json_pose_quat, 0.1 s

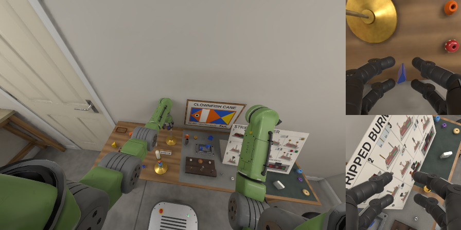R 465 -384 301, 20 -47 -86, -92 -40 1, 28, tips 18 -23 147, 18 22 146, -18 23 146, -18 -23 146. L 653 128 67, 0 0 -100, 12 99 0, 23, tips 18 19 147, 18 -20 147, -18 -19 147, -18 20 146. Base. Camera 112 9 830, 66 8 -75, 13 -99 0
{"right": {"position": [0.465, -0.384, 0.301], "rotation": [0.146, 0.808, -0.527, 0.218], "gripper": 0.028, "thumb": [0.018, -0.023, 0.147], "index": [0.018, 0.022, 0.146], "middle": [-0.018, 0.023, 0.146], "ring": [-0.018, -0.023, 0.146]}, "left": {"position": [0.653, 0.128, 0.067], "rotation": [0.002, -0.061, -0.998, 0.001], "gripper": 0.023, "thumb": [0.018, 0.019, 0.147], "index": [0.018, -0.020, 0.147], "middle": [-0.018, -0.019, 0.147], "ring": [-0.018, 0.020, 0.146]}, "base": [0.000, 0.000, 0.000]}

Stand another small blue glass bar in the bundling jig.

{"right": {"rotation": [0.145, 0.809, -0.527, 0.218], "gripper": 0.029, "middle": [-0.018, 0.023, 0.147]}, "left": {"position": [0.653, 0.128, 0.048], "rotation": [-0.002, -0.065, -0.998, 0.000], "thumb": [0.018, 0.020, 0.147], "middle": [-0.018, -0.019, 0.146], "ring": [-0.018, 0.019, 0.146]}}
